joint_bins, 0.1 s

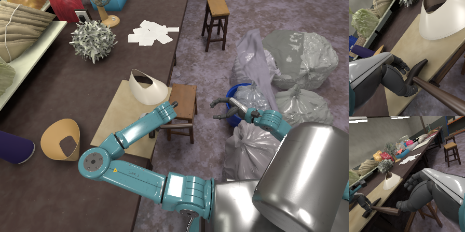R joints 73 6 -53 110 39 -55 92, 538 179 118, -23 91 -35, 97 23 -5, 47, tips 15 16 124, 21 78 125, 4 78 125. L joints 7 96 20 132 66 -108 116, 453 464 39, -7 -2 -100, -21 -98 4, 50, tips 15 -14 124, 21 -79 126, 4 -79 125. Torso joints 44. Camera 121 248 785, 48 13 -87, 17 -98 -6

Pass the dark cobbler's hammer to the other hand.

126 120 124 122 120 129 130 126 128 128 128 128 128 128 128 128 128 135 129 132 123 133 125 119 132 128 128 128 128 128 128 128 128 128 128
